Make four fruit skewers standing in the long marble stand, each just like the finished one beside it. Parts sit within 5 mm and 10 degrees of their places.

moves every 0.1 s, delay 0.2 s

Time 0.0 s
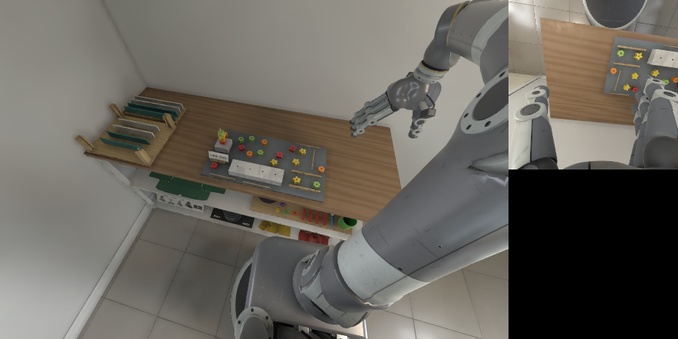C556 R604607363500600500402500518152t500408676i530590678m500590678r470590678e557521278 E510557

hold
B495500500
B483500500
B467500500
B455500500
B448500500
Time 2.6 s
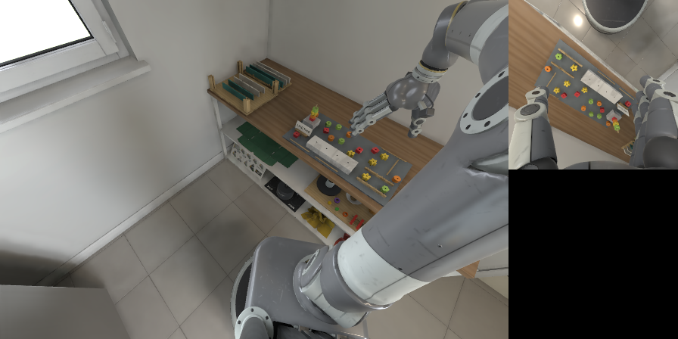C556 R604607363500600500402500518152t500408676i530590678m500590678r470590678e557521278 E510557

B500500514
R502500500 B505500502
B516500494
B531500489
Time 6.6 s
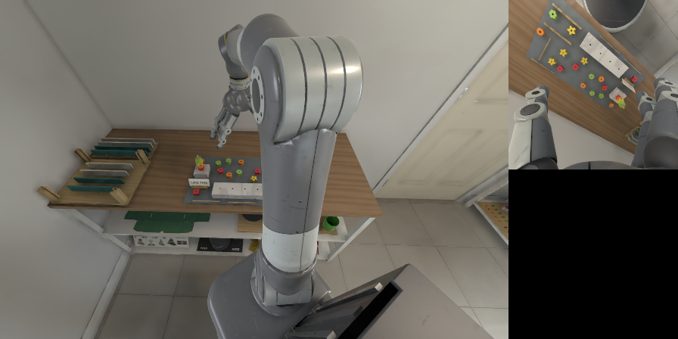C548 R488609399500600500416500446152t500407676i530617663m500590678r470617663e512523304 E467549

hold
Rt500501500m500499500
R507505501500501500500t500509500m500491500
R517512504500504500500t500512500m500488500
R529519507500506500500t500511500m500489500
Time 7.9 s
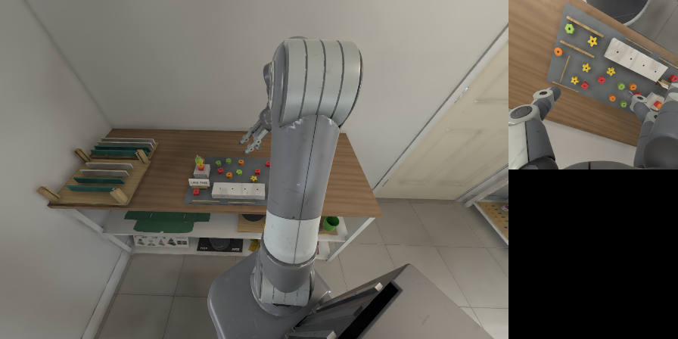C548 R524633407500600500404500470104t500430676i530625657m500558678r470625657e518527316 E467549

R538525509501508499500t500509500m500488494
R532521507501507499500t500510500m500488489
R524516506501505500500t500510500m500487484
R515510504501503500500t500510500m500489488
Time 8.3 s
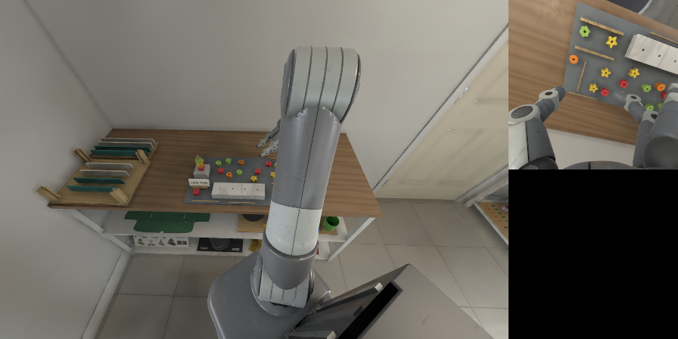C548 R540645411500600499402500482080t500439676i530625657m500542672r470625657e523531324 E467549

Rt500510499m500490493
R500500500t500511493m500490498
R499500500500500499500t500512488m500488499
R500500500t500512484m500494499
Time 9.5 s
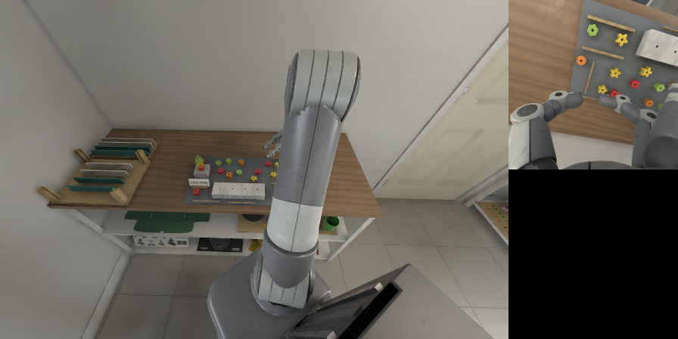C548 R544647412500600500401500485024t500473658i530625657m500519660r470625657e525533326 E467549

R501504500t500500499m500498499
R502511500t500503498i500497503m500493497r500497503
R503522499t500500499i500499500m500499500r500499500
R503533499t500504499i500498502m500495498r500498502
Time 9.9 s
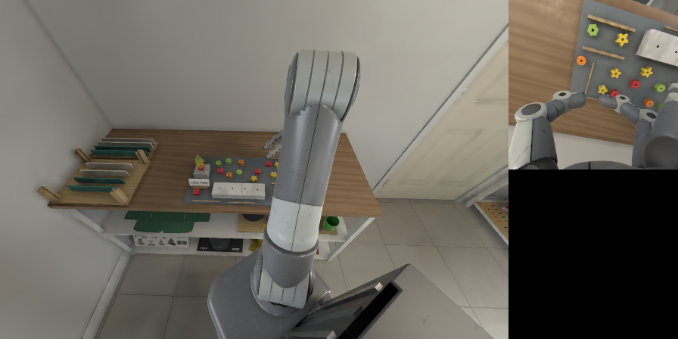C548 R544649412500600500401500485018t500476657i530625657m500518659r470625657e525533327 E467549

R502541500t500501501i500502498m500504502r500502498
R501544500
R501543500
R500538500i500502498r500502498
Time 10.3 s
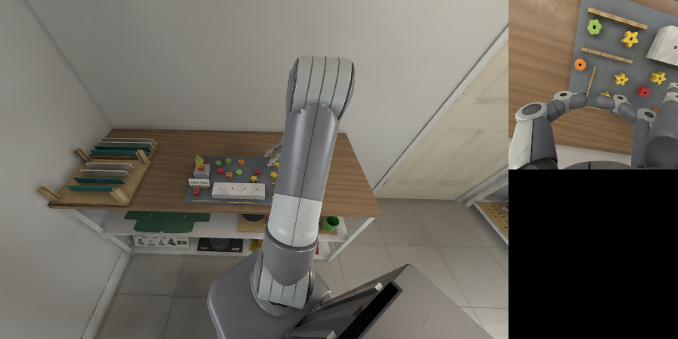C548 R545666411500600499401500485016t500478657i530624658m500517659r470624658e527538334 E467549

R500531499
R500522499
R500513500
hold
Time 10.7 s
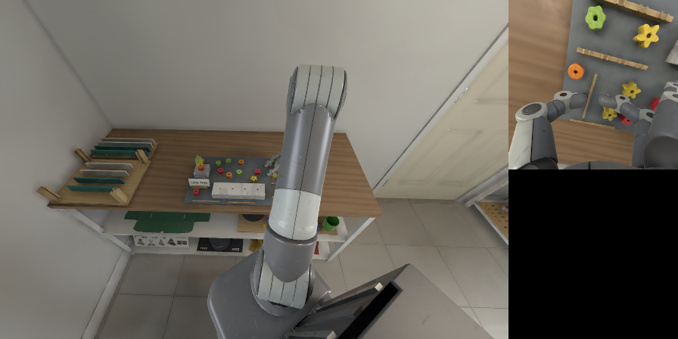C548 R545680411500600500401500485018t500478658i530623659m500519660r470623659e529544341 E467549

hold
R500499500
hold
R500504500
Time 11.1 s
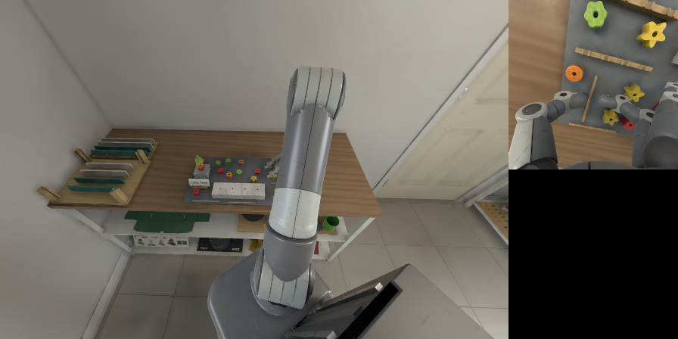C548 R545682411500600500401500485018t500478658i530623659m500519660r470623659e529544342 E467549

R500511500500501500500
R500516500
R500516500
R500514500
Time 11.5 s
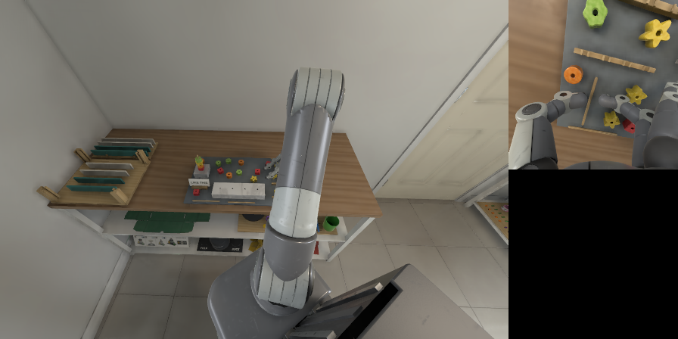C548 R545686411500600500401500486018t500478658i530623659m500519660r470623659e530546344 E467549

R500511500
R500507500
R500503500
hold
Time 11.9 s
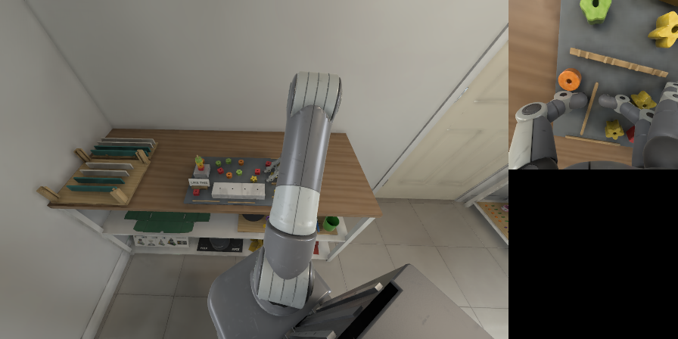C548 R545691412500600500401500486018t500478657i530623659m500519660r470623659e530549346 E467549

hold
Rt500505501i500502498m500496501r500502498
hold
Rm500496500
Rt500504500m500495500
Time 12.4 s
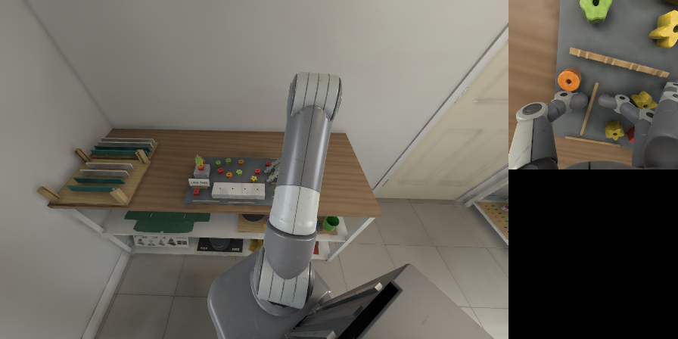C548 R546691412500600500401500486013t500481658i530622659m500517660r470622659e530549347 E467549

Rt500503500m500495500
Rt500503500
Rt500503500m500496500
Rt500503500m500496500
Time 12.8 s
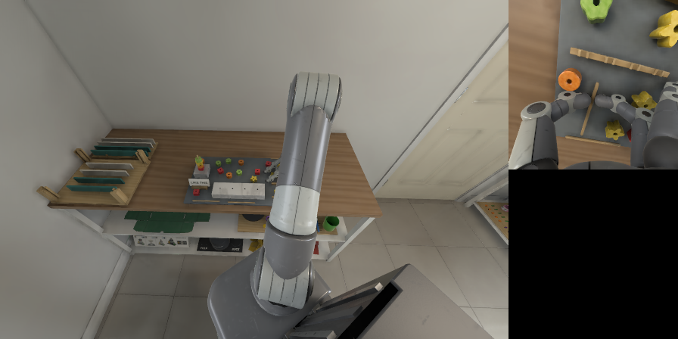C548 R546691412500600500401500486005t500484658i530622659m500512660r470622659e530549347 E467549

Rt500504500m500496500
R499501499t500499500m500501500
Rt500500499i500502498m500498499r500502498
Rt500501499i500497502m500496498r500497502
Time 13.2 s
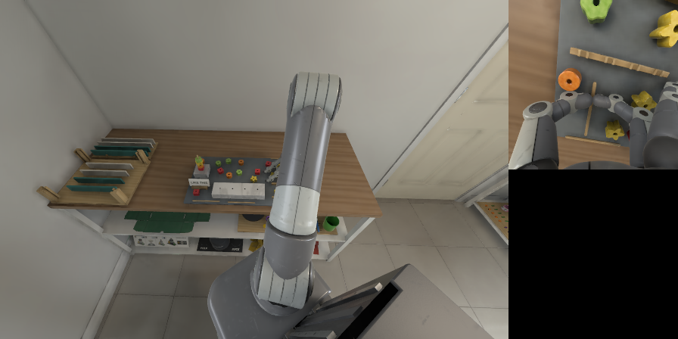C548 R546691412500600500401500486000t500487658i530622660m500509660r470622660e530549346 E467549

R500499499i500494505r500494505
R500495500t500502499i500493506r500493506
R501488500t500503499i500494505r500494505
R500480500i500496503r500496503
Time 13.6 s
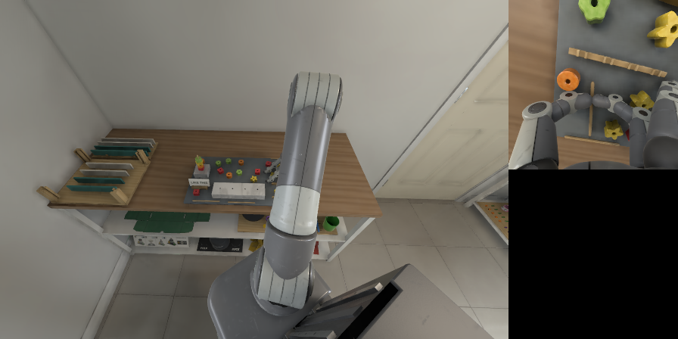C548 R545690412500600500401500486000t500486657i530616664m500508659r470616664e530548346 E467549

R500471500498502499500i500497502r500497502
R500463501493505499500m500496498
R500457502489508499500
R499452502486511499500
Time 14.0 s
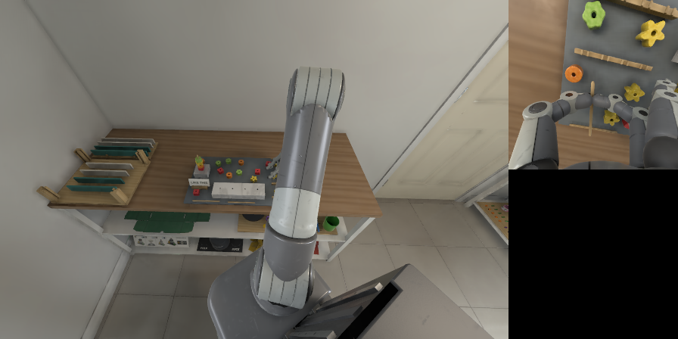C548 R545680412500600498401500488000t500487657i530610669m500508660r470611669e529545343 E467549

R497452501484512500500
R493457499484512500500
R486464497484512501500
R479469495484512502500
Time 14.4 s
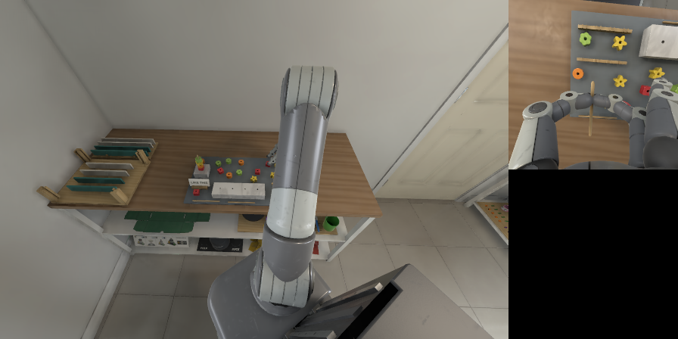C548 R545660412499598478400500504000t500487657i530608670m500508660r470608670e526544342 E467549

R473476493484512502500
R468482492484512503500
R463486489484512504500
R458490487484512505500
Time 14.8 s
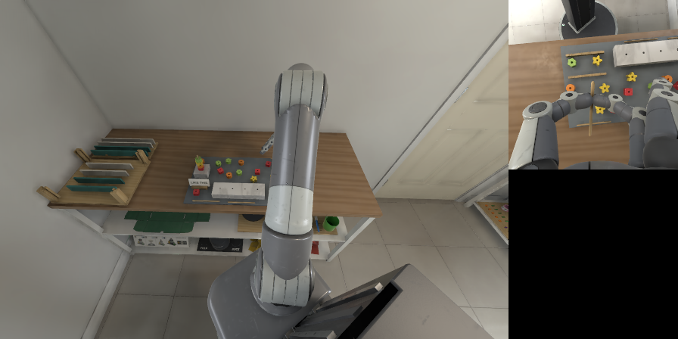C548 R533646408489589456403500524000t500487657i530608670m500508660r470608670e523549348 E467549

R456493487484512505500
R455493487485512506500
R455494486485511507500
R456493485486512507500
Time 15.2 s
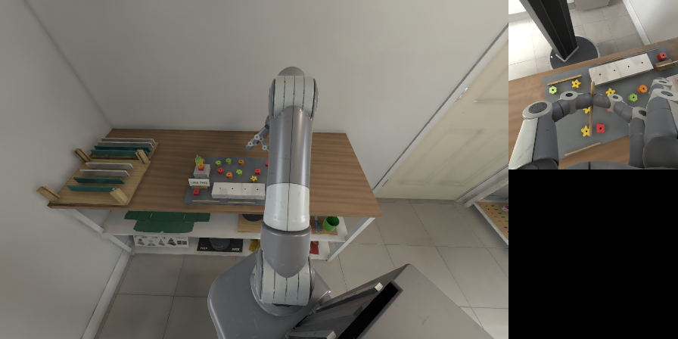C548 R516642403476578442408500539000t500487657i530608670m500508660r470608670e521552351 E467549

R456494486486512508500
R456493486487512509500e493503503
R456493486487512509500
R455493485487512509500
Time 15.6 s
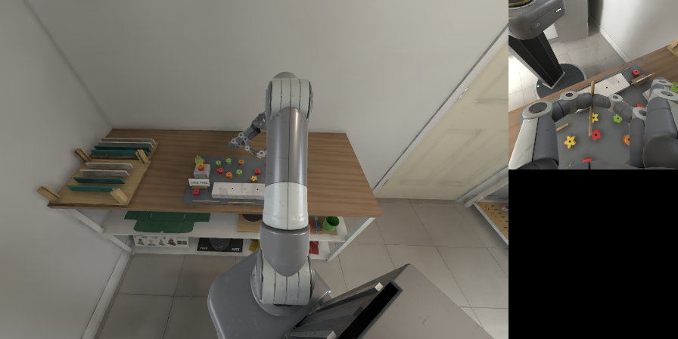C548 R494638396455559433417500556000t500487657i530608670m500508660r470608670e517555354 E467549

R458495485488512510500
R459497486489512511500
R462501487489512511500
R467508488490513511500e490505504
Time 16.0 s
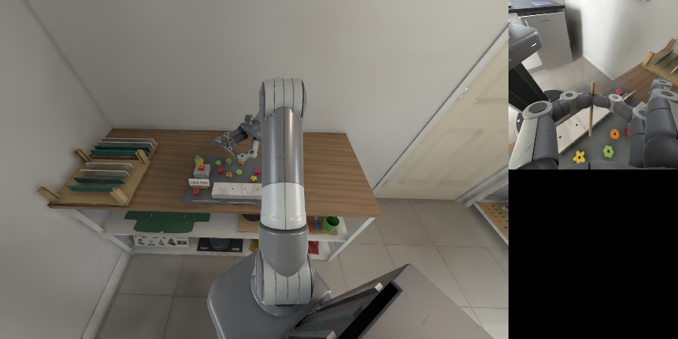C548 R475635390436539434428500569000t500487657i530608670m500508660r470608670e514554353 E467549

R473515490490513512500e491510507
R479523492491512512500
R485528494492511511500
R490530495493511510500
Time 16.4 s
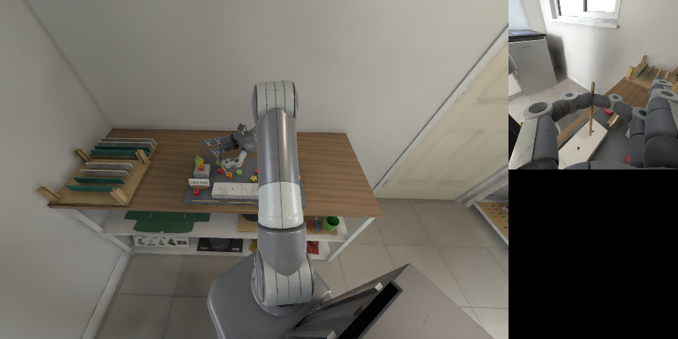C548 R463639386422520441440500580000t500487657i530608670m500508660r470608670e511556355 E467549

R495527497495509509500
R498522498496506507500
R499515499498504504500
R500507500
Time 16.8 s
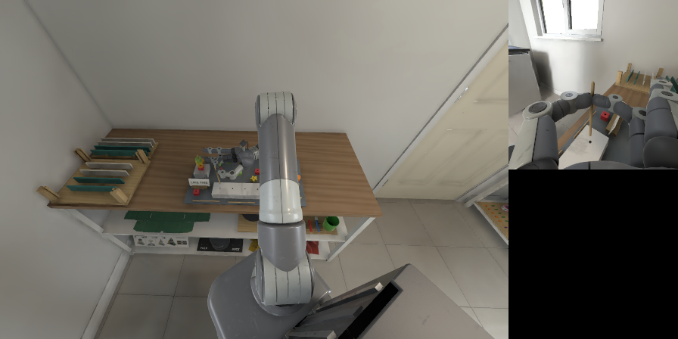C548 R459651385413502452452500587000t500487657i530608670m500508660r470608670e513567362 E467549

hold
hold
R500500500
R500502500
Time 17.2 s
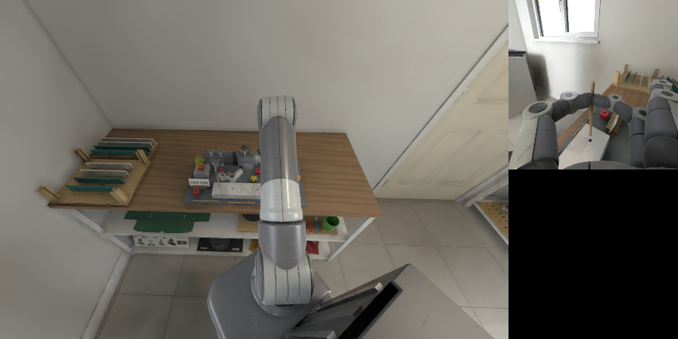C548 R459654385411500454454500589000t500487657i530608670m500508660r470608670e514570364 E467549

R500507500
R500511500
R500510500
R500508500
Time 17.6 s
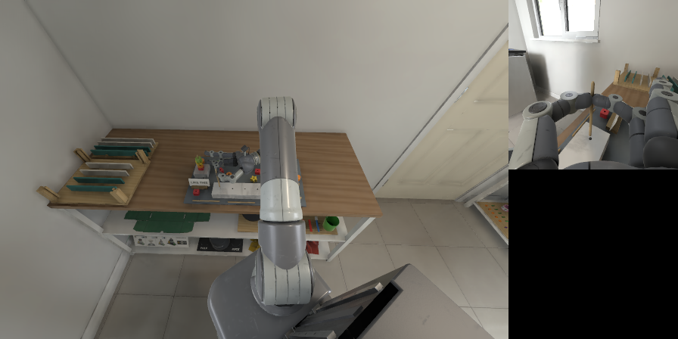C548 R458656385411500454454500589000t500487657i530608670m500508660r470608670e514572365 E467549

R500507500
R500505500
hold
hold
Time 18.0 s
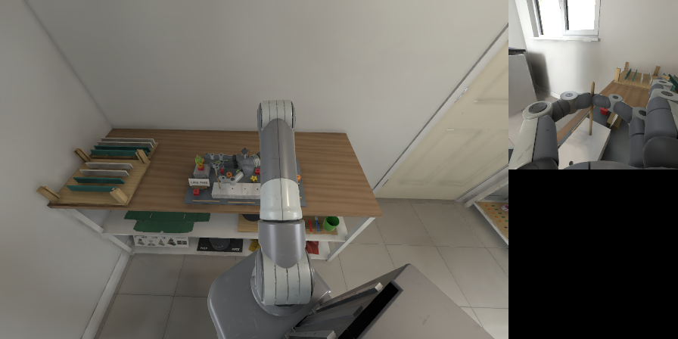C548 R459659385411500454454500589000t500487657i530608670m500508660r470608670e514575366 E467549

R500507500e496506503
R500513500
R500514500
R500510500
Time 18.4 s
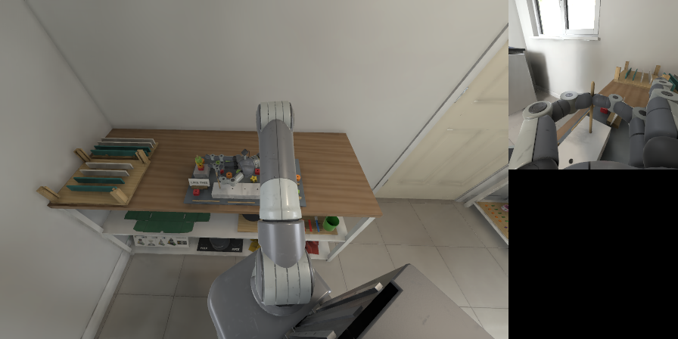C548 R459662385411500454454500589000t500487657i530608670m500508660r470608670e514576367 E467549

hold
R500501500
hold
hold
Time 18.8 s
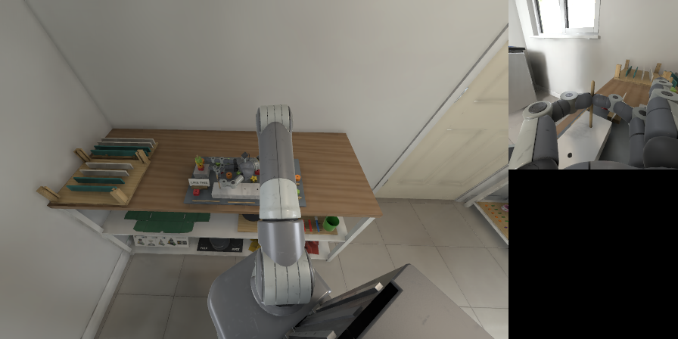C548 R459665385411500454454500589000t500487657i530608670m500508660r470608670e514579369 E467549

Rt500501500i500502499m500498499r500502499
Rt500499500i500501500m500499500r500501500
Rt500498500m500502500
R501498501t500497500m500503500
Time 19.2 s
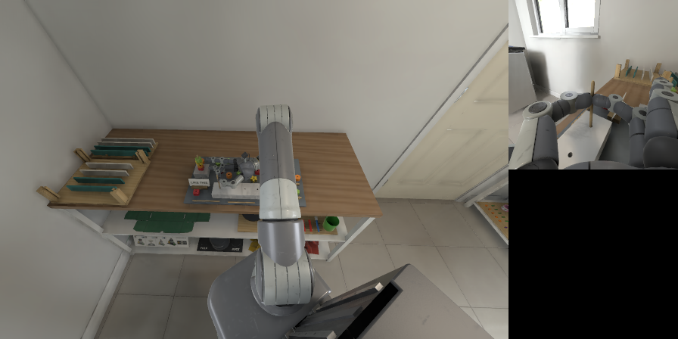C548 R459665385411500454454500589000t500487658i530609670m500508660r470609670e514579369 E467549

R507494504t500493500i500504497m500509500r500504497
R513488507500500499500t500492500i500508494m500511500r500508494
R513475507503501494500t500493500i500506495r500506495
R511465506506501489500i500512490m500506500r500512490
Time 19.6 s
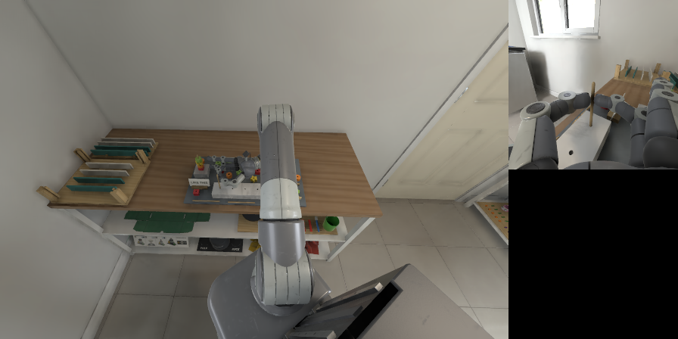C548 R461663386411500454454500589008t500483658i530609670m500513660r470609670e515579368 E467549

R515468510508500486500i500511491r500511491e487459476
R524481518508501484500i500510492r500510492e489471481
R532492525508501484500e495482488
R536497527508501483500i500504496r500504496e498490493
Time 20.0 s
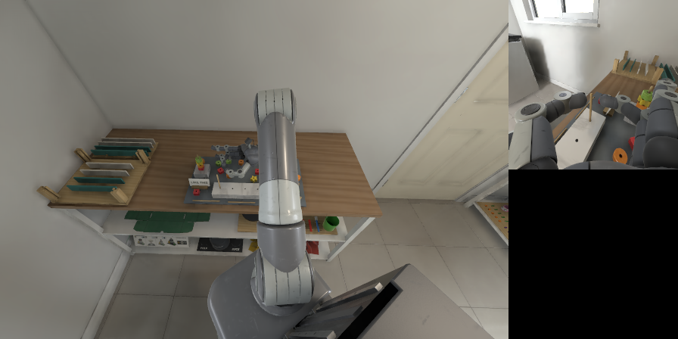C548 R468651391412520456455500589020t500477657i530615665m500521660r470615665e513564361 E467549

R539501529508501483500i500505496r500505496e499495496
R540504530509501483500e499499498
R540505531509501483500e499500500
R540505530508501483500i500505496r500505496e498502501
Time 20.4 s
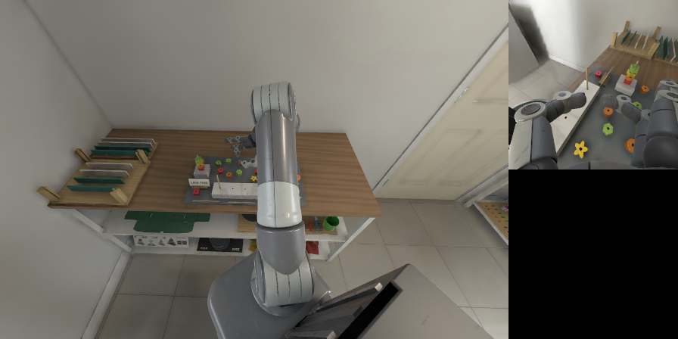C548 R484651403420547462457500590021t500477657i530617664m500521660r470617664e511558357 E467549

R540505530508501483500i500505496r500505496
R540506530509501482500
R540506531509501482500
R539506530508502482500
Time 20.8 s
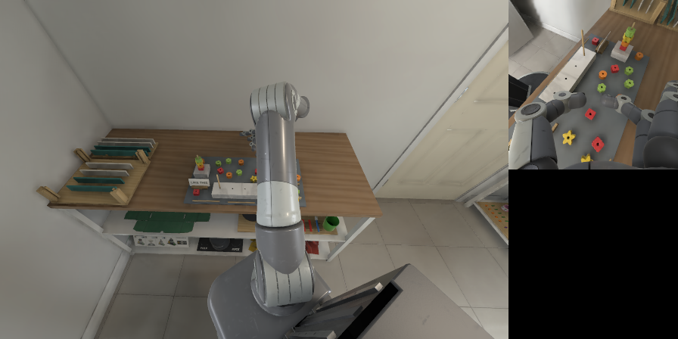C548 R502654416435570470458500591021t500477657i530623659m500521660r470623659e511560357 E467549

R539508529508502482500e493508505
R537510528509501482500e490509506
R532515525509501482500
R527521522508501482500
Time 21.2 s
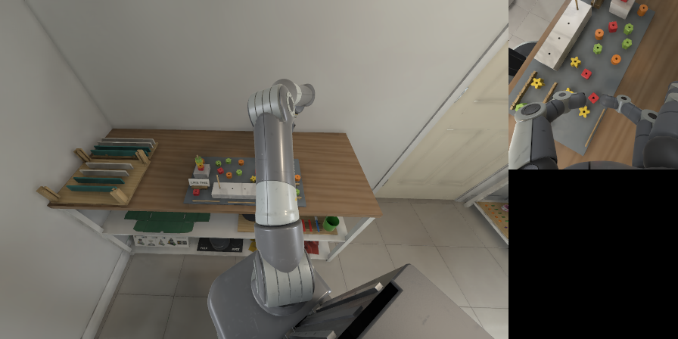C548 R522657431458589482461500592021t500477657i530625657m500521660r470625657e509564360 E467549

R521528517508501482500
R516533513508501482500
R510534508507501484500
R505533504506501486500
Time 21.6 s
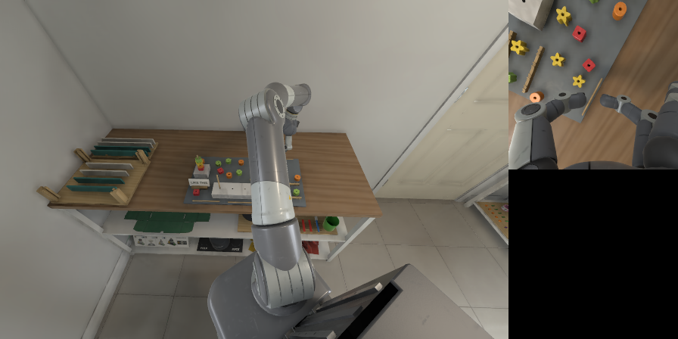C548 R533668439483598493462500593021t500477657i530625657m500521660r470625657e502568362 E467549

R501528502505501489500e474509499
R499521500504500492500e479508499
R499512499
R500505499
